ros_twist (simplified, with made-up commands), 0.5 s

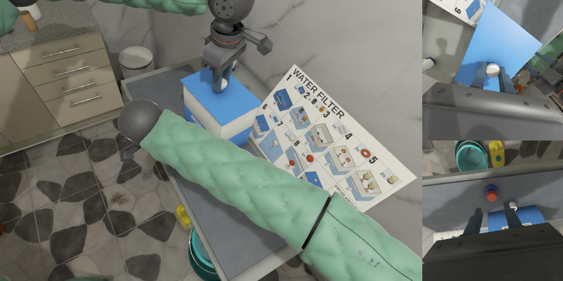R 619 61 81, 37 -5 -93, 13 99 -1, 46. L 781 91 217, 0 0 -100, -98 -18 0, 27. Camera 410 -225 664, 42 38 -82, 72 -69 5

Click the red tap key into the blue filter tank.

right_twist: {linear: {x: 0.002, y: 0.001, z: -0.072}, angular: {x: 0.02, y: -0.01, z: 0.00}}
right_gripper: {position: 0.046}
left_twist: {linear: {x: 0.000, y: 0.000, z: -0.010}, angular: {x: 0.00, y: 0.00, z: -0.27}}
left_gripper: {position: 0.000}
